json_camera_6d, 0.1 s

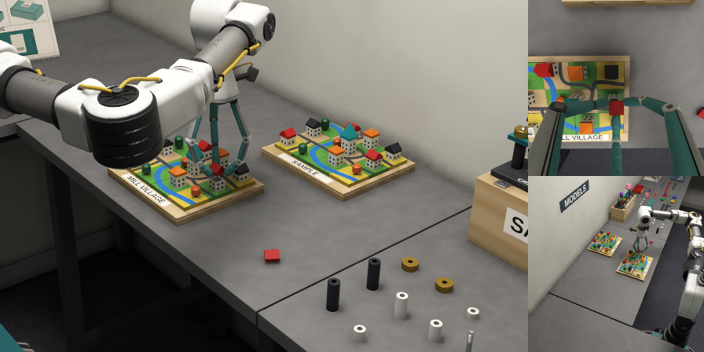R -88 -15 1602, -2 88 48, 15 47 -87, 25, tips 0 -19 199, 18 10 199, -15 9 199. Base. Camera 833, 1 -88 -48
{"arm": {"position": [-0.088, -0.015, 1.602], "rotation": [0.988, -0.056, 0.142, 0.152, 0.473, -0.868], "gripper": 0.025, "thumb": [0.000, -0.019, 0.199], "index": [0.018, 0.010, 0.199], "middle": [-0.015, 0.009, 0.199]}, "base": [0.000, 0.000, 0.000]}

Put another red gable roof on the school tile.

{"arm": {"position": [-0.090, -0.011, 1.610], "rotation": [0.989, -0.053, 0.138, 0.146, 0.481, -0.864], "gripper": 0.011, "thumb": [0.000, -0.015, 0.198], "index": [0.012, 0.005, 0.197], "middle": [-0.012, 0.008, 0.198]}, "base": [0.000, 0.000, 0.000]}
